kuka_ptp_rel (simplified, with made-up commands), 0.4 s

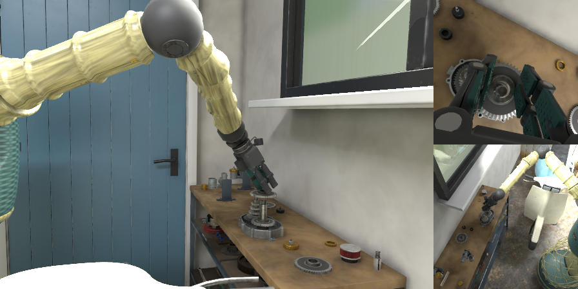R joints 125 55 36 105 65 46 75, 845 -440 165, 57 -14 -81, -25 -97 -1, 37. Torso joints 734. Base. Camera -21 -1199 401, 65 76 -9, 76 -65 2

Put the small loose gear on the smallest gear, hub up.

PTP_REL {A1 -0.15, A2 0.60, A3 -0.35, A4 0.05, A5 -0.58, A6 -0.44, A7 -0.05}
GRIP(26.0)
